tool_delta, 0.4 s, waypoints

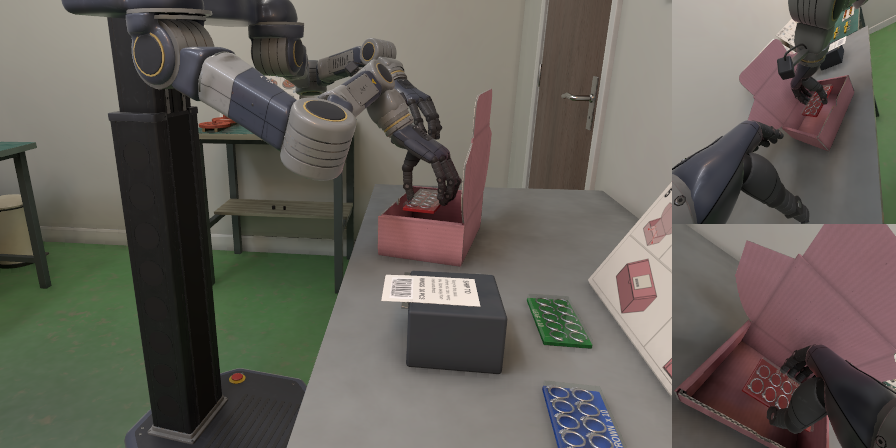R 175 268 976, 0 100 0, 92 0 -39, 53, tips 15 14 124, 21 82 125, 4 83 125, -13 82 121, -28 80 109. L 167 193 1198, 9 98 -15, -52 17 83, 96, tips 15 12 123, 21 -106 124, 4 -106 125, -13 -107 122, -27 -101 104. Base. Camera 1158, 0 32 95, 100 1 0

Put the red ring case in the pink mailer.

R504509566500500500485t500519497i500490499m500495499r500497500l500500500 L500500500500500500500t500500500i500500500m500501500r500500500l499497499 B500500500
